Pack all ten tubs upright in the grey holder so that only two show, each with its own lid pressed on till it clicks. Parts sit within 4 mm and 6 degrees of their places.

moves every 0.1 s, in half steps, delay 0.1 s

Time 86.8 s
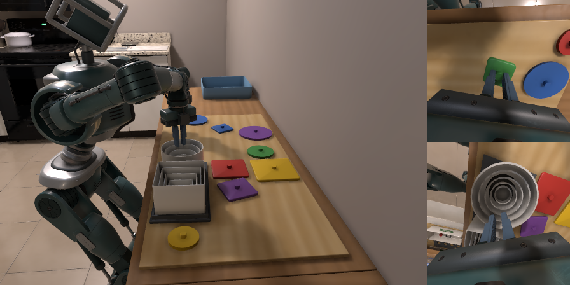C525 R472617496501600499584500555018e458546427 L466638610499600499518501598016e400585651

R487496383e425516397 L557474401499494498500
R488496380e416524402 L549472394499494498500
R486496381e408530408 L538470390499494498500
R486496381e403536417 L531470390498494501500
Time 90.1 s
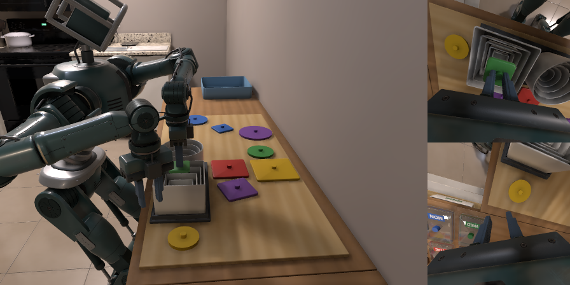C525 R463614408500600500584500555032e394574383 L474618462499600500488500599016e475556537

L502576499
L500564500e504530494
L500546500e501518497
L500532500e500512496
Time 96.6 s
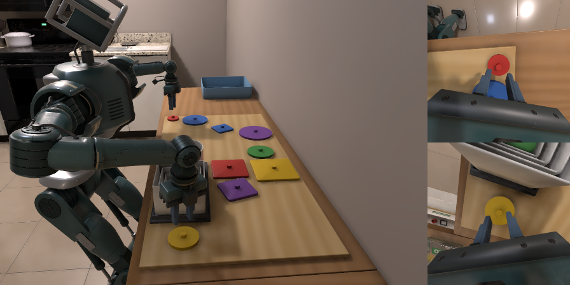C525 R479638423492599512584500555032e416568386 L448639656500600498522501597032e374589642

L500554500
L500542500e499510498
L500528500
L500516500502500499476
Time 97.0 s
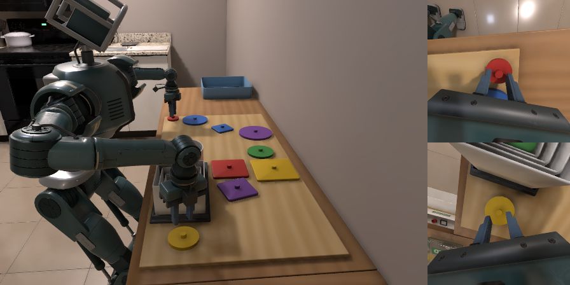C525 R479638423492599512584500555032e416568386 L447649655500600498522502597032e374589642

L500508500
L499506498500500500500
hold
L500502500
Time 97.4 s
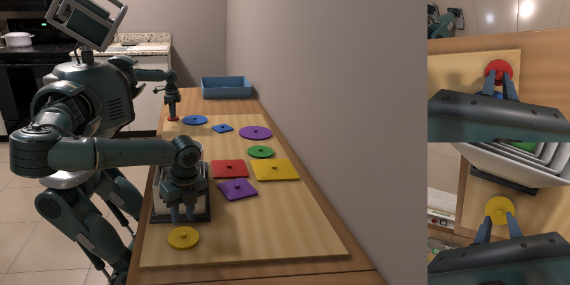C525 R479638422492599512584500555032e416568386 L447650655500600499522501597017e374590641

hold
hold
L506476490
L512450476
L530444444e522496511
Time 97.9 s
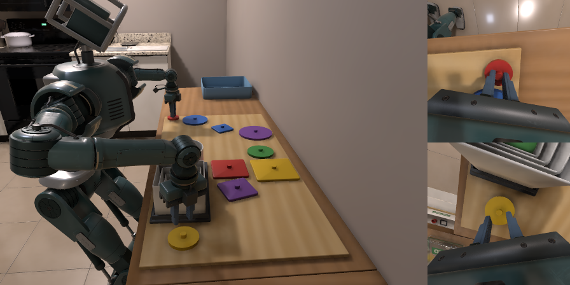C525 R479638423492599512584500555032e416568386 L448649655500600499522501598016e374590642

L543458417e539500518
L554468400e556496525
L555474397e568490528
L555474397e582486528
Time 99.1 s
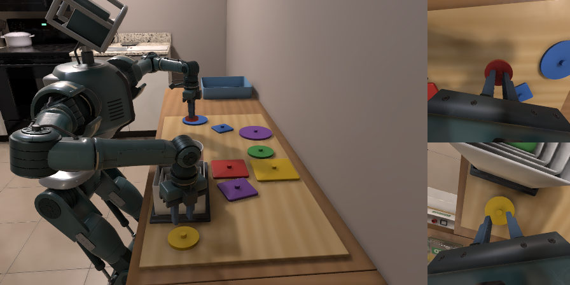C525 R479638423492599512584500555032e416569386 L477628594499600500523501597016e425578651

L519472389
L512474388
L507474386
L501474385e597456421
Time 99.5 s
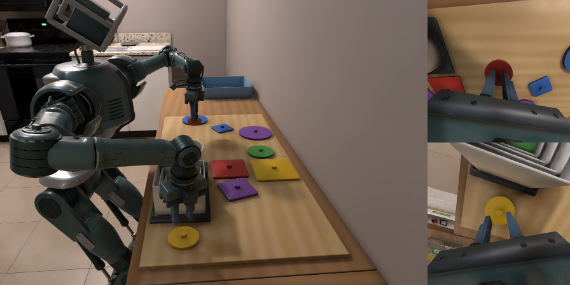C525 R479638423492599512584500555032e416568386 L480623573499600500522500597016e449569641

L494472384e588452412
L488472385
L484474387
L483474387
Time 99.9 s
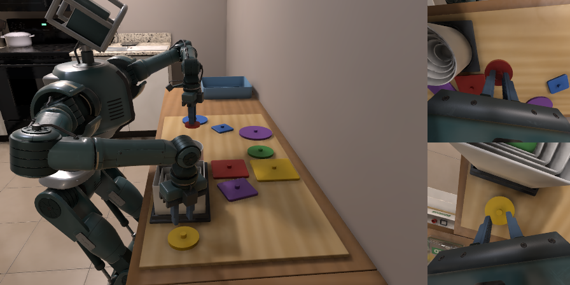C525 R479638423492599512584500555032e416568386 L479616547499600500522500597016e468560623

L482474386
L480474387e539464388
L481476388
L483492396
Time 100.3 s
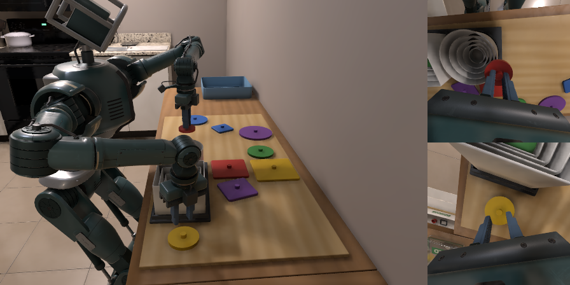C525 R479638423492599512584500555032e416568386 L476612526498600500522500597016e480553600

L486512411500500500500
L490528442
L495534473
L499524494
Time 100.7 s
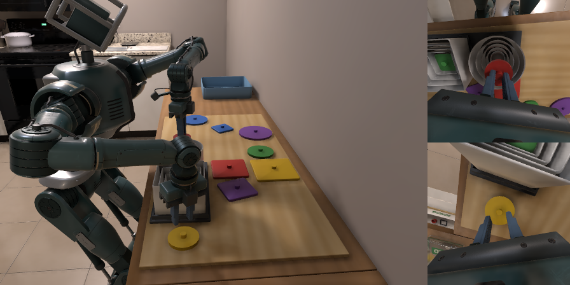C525 R479638422492599512584500555032e416568386 L473614507498600501522499597016e484551581

L500510500
hold
hold
R500526500 L501506502498500492500
R500550500 L501516502496500484500
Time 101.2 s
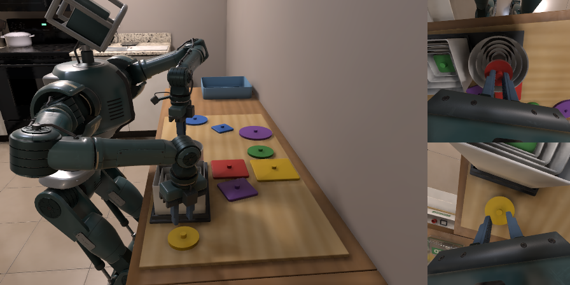C525 R479638422492599512584500555032e416568386 L472616507498600501522500597016e484553580

R500556500 L499534503495500482500e498494501
R502544499 L499552503496500484500
R500528500 L499566503
R500516500500500500476 L498570501
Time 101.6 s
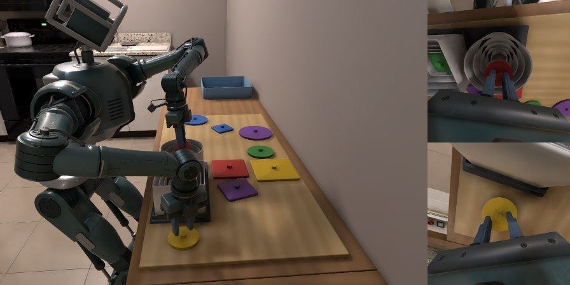C525 R479648422492599512584500555032e418571387 L473623507510599498522500598016e484553580

R500508500 L500560500
R500504500 L500542500
R500502500 L500530500
L499526498
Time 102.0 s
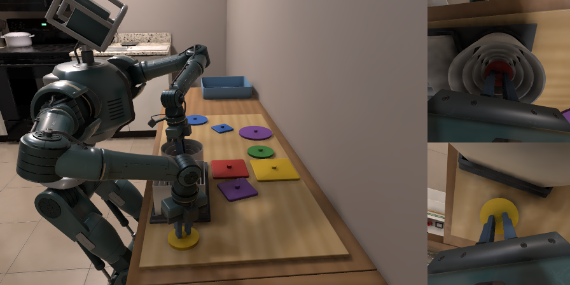C525 R479650422491599512583501555017e419571387 L473634507511599498522499598016e486559577

L500524500
L500524500
L498522501500500500500
hold
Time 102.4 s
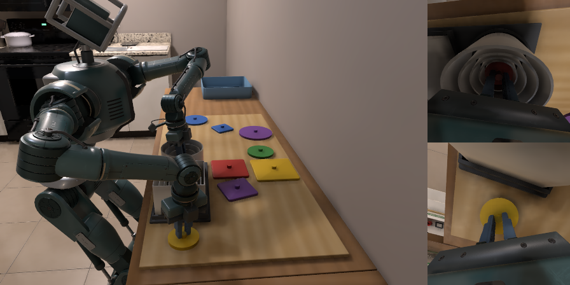C525 R479650422492599512583500555017e419571387 L473638507512599498522500598016e487561577

L499512503e500500500
L499506503
L498504501
hold
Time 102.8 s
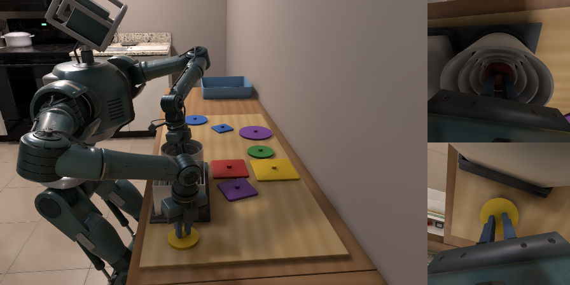C525 R479650423491599512583501555017e419571387 L473638507512599497522500598016e487560577

hold
L500500500500500500500
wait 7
R500474500 L500500500500500500513
R499444503
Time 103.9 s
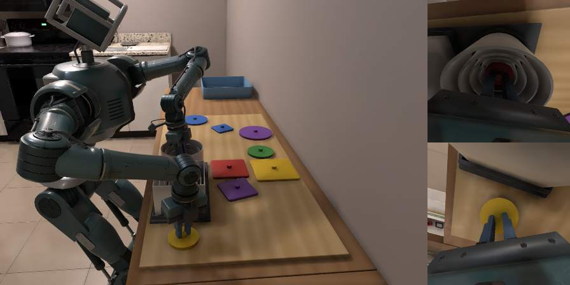C525 R479650422491599512583501555017e419571387 L473638507512599497522500598016e486560577

R499414507
R497402513 L500496500
R499394521 L500472500501500502500
R499396532e505468506 L498442501
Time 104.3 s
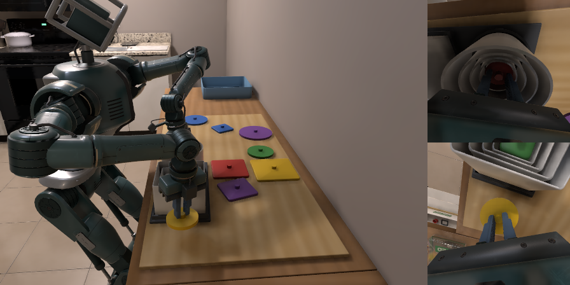C525 R479631424492599512584500555017e416568386 L473638507512599498522500598029e486560577

R498398548e514460511 L501414506
R495408561e521458514 L505404518
R494422575 L518430552501500502500
R493434587 L530470586502500504503
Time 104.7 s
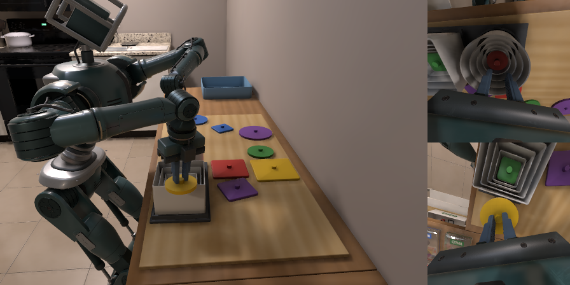C525 R478613433492599512584500555017e418561388 L473622509511599498522500598029e484552581

R495448599 L540498608500500504500
R493462605e550456537 L540510612500500504500
R492478607e553456542 L539512610502500504500
R491488610e559460549 L539512610502500504500
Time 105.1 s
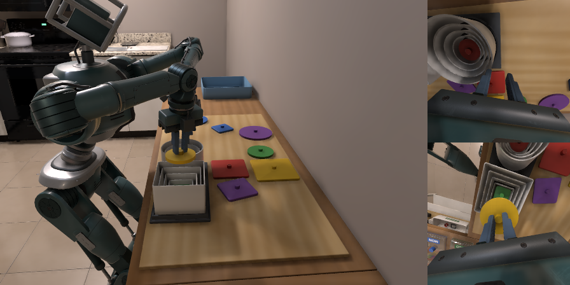C525 R476601455492599511584501555017e427552394 L481619531508600497522501597032e478555604

R493494614e562464556 L541512610502500504500
R493498614e562466563 L541512610502500504500
R492500612e561468570 L539512610
R493502609e558472574 L538510609502500504500
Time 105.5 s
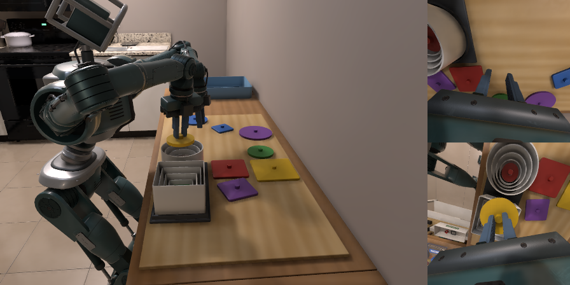C525 R475600479492599511584501555017e440544406 L489622555506600497522501597032e466561626

R493514609e558480578 L541510610
R494530602e555490580 L541512610502500504500
R495550581e547504566 L539512610
R498564557e541516549 L539510610502498504500
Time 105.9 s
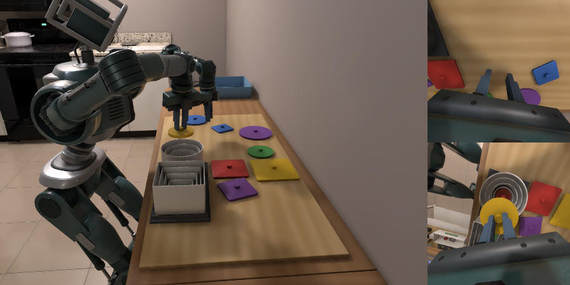C525 R473604501492599511584501555017e452539422 L497624577503600497523502597032e453567639

R499562530e528520528 L541510610504500503500
R501548511 L540512608504500503500
R499524503 L539512610502500504500
R500508500 L540514608
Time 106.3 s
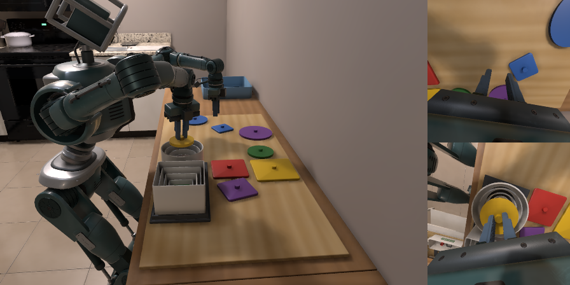C525 R473616506492599512584500555017e458543430 L505626600501600498522502597032e444571644

L535532594501500502500
L528548576
L517552545503500501500
L508542520
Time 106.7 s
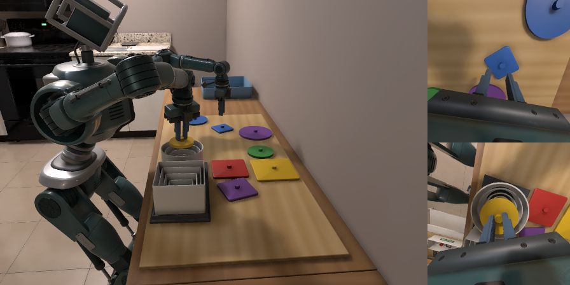C525 R473616506492599512584500555017e458543430 L511632617500600498522502597032e441573645

L504524503
L502508499
hold
hold
R501518502 L499526498
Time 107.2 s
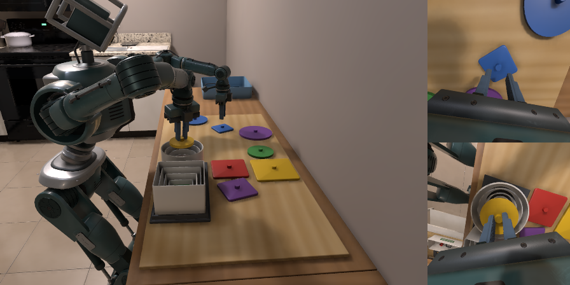C525 R473616506492599512584500555017e458543430 L512638620500600499522501598032e442574645

R501540502 L499550498e511502495
R501556502 L500556500
R500560500 L503542501
R500550500 L500530500
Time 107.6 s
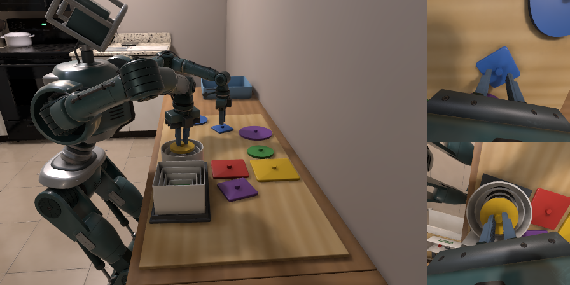C525 R473623506492599511584501555017e460546431 L512646620500600499522501598032e443575645

R500536500 L500518500500500500476
R500528500
R500526500 L500504500
R500524500
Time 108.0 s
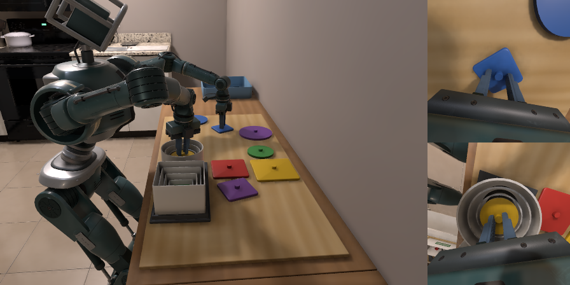C525 R473632506492599511584500555017e463550432 L512650620500600499522501598032e444576644

R500524500
R500522500
R500518500
R500510500e500500504
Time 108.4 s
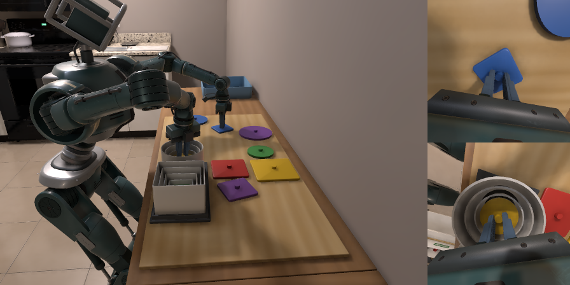C525 R473634506492599512584500555017e463551432 L512650620500600499522501598017e444576644

R500504500e499496503
R500502500e500498504
Re501500502
L500502500
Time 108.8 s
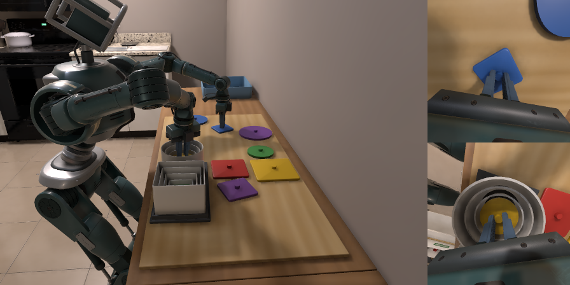C525 R473634506492599512584500555017e463551432 L512650620500600499522501598016e444576644

hold
R500500500500500500500
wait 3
R500500500500500500513 L499472498
L498438492
L495410478500502500500
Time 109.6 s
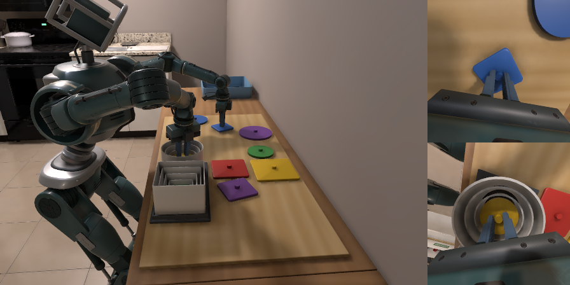C525 R473634506492599512584500555024e463551432 L512647619500600499522501598016e444576644

R500496500 L492400462500504500500
R500472500499500503500 L487408439500506500500
R500442496 L481422420498506501500
R506422477 L477440406499508503500e526472485
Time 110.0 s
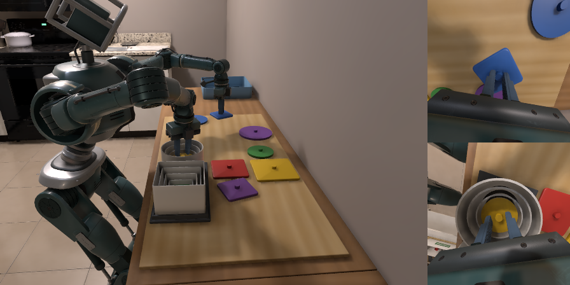C525 R473630506491599512584501555030e463550432 L510628610500600499525501597016e443573645

R512420453499498498500 L473454395501510502500
R523446423496500497503 L472468388500510500500
R529478399496500497500e452500428 L474478388498510501500
R532496387495500498500e451512426 L474488388498510501500
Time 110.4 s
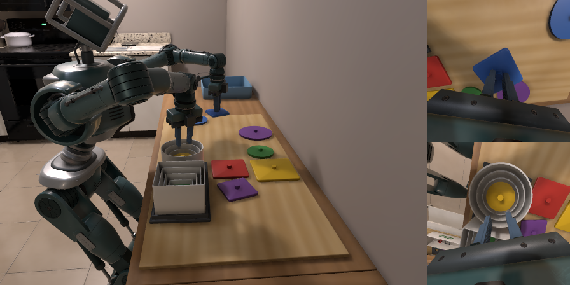C525 R476616495493599510584500555033e455545423 L504619588499600499532501595016e449567641

R531496385495500498500e448514430 L473492386500510500500
R531498385495500498500e447516437 L470496385500510500500
R533498384495500496500e449520445 L473498386498510501500
R533496384495500496500e449520450 L473498386498510501500
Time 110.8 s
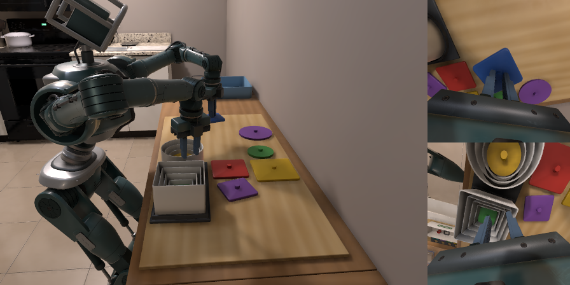C525 R483616471494600508583501555033e445548408 L498617564499600500538501592016e461562631

R531496385495500498500e453518457 L473496386498510501500
R532496387495500498500e460518466 L471496387498510501500
R534496386494500496500e462518470 L471496387500510500500
R532496387e467518474 L474496388499510498500
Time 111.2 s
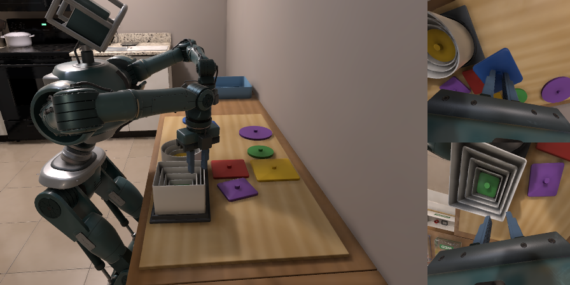C525 R490615447496600505583500555033e435552398 L493616540498600500545501589016e474558615

R532496387496500497500e472514481 L474496388497510499500
R530498388495500498500 L474496388498510501500
R531496390494500496500 L471496387500510500500
R527498399 L471496387500510500500e517492388
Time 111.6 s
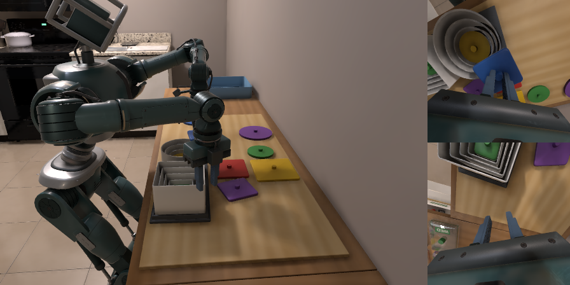C525 R496614423498600503583501555033e429556394 L487615517498600500551501586016e482555594

R524498411496500497500 L471496387497510499500e507490391
R520498429496500497500 L474496388497510499500
R516496444496500497500 L473496386499510498500
R510498468 L473498386500510500500
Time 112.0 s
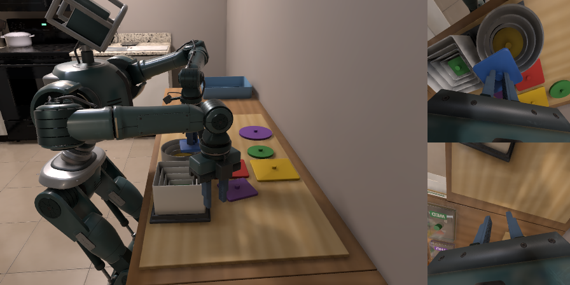C525 R501613408499600501583500555033e428558392 L482615496499600500556501583016e484553571

L472498388500510500500
L474498397497510499500e470506398
L478500408497510499500e466504412
L484506430
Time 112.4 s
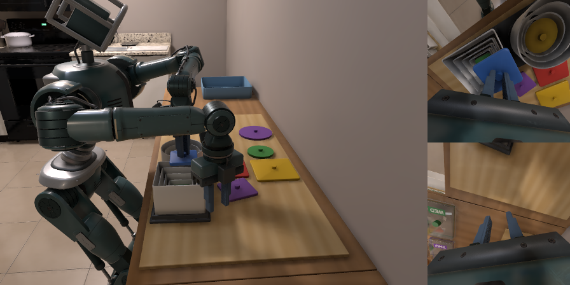C525 R502613403500600500583500555033e428558393 L476614470498600500563501578016e480555547

L491514455499504498500
L498510479
hold
hold
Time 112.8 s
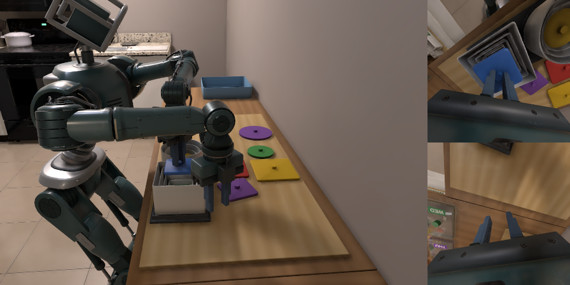C525 R502613403500600500583500555033e428558393 L474616462499600500565501576016e476557537

hold
hold
L500520500
L500540500501500502500
L500558500
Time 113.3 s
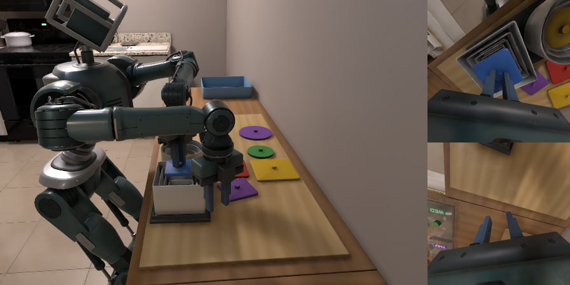C525 R502613404500600500583500555033e428558393 L474619462499600500565501576016e476558537

L500560500
L498550501
L500536500
L501528502
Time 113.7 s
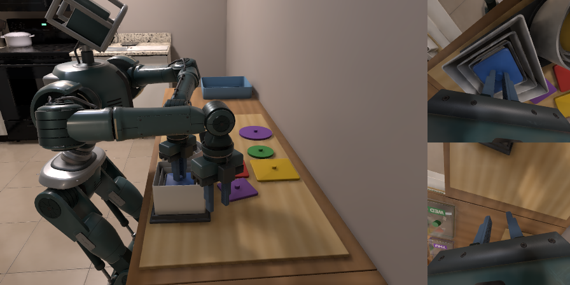C525 R502613403500600500583500555033e428558393 L474630462498600500565501576016e477564536

L500524500e500506500
L500524500e499504498
L500524500
L500522500
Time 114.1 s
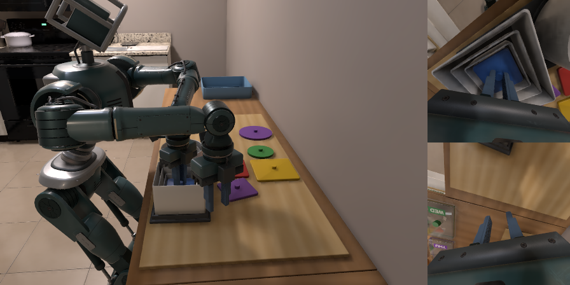C525 R502613404500600500583500555033e428558393 L474634462498600500565501576016e477566536

L500518500
L500510500
L500504500
L501502502
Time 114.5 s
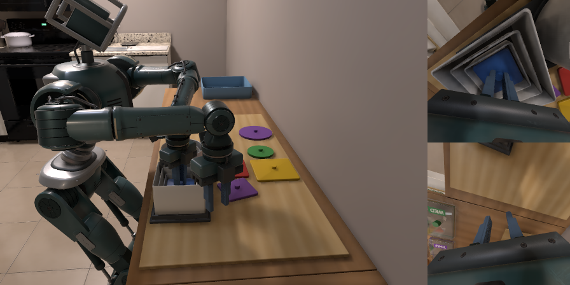C525 R502613404500600500583500555033e428558393 L474634462498600500565501576016e477566536

hold
L500502500
hold
L500502500500500500513
hold
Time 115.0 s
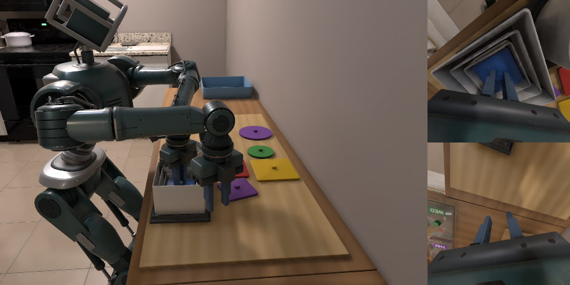C525 R502613404500600500583500555033e428558393 L474634462498600500565501576016e477566536

hold
hold
L500494500
L500470500
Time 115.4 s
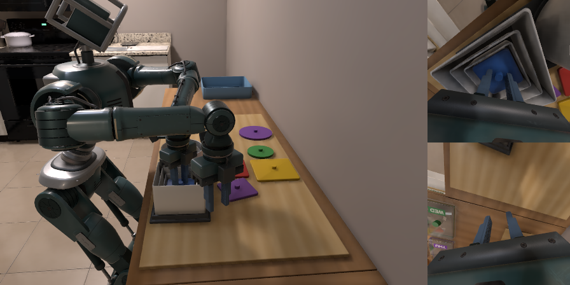C525 R502613403500600500583500555033e428558393 L474634462498600500565501576029e477566536

L504444503
L514426515500498500500
L525424532500494500500
L547454557500492500500e520470557
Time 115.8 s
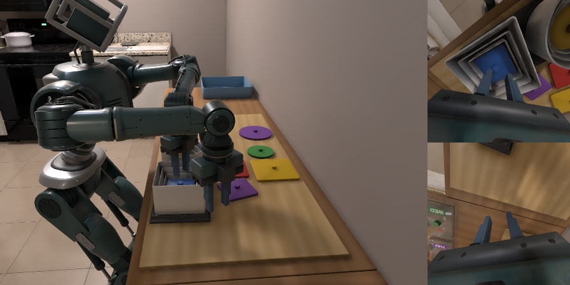C525 R502613403500600500583500555033e428558393 L476622464498600500564501577029e478562538

L564488577500488500503e529484573
L573508586501486502500e530498581
L574512588501486502500e526504581
L571512585500488500500
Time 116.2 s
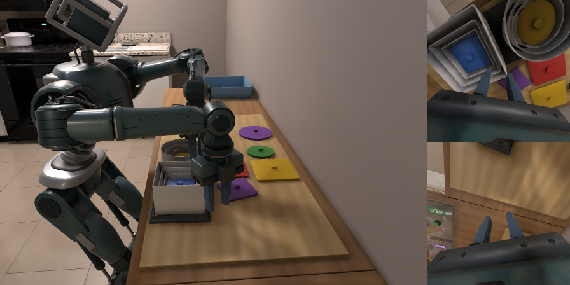C525 R502613404500600500583500555033e428558393 L489619480498600499557502582032e483558552

L571510585500488500500
L572510587502488499500
L572510587502486499500
L573510586500486500500e503504563
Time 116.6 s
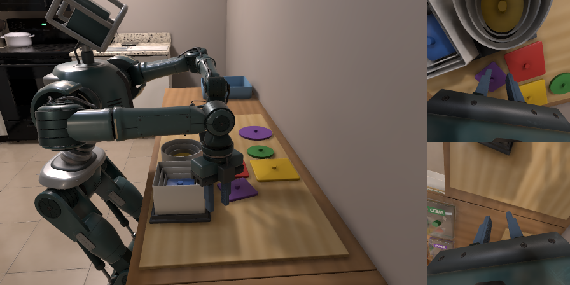C525 R502613404500600500583500555033e428558393 L504622498499600499550501587032e486560569

L573510586500486500500
L573510586500488500500
L572512587502488499500
L572512587502486499500
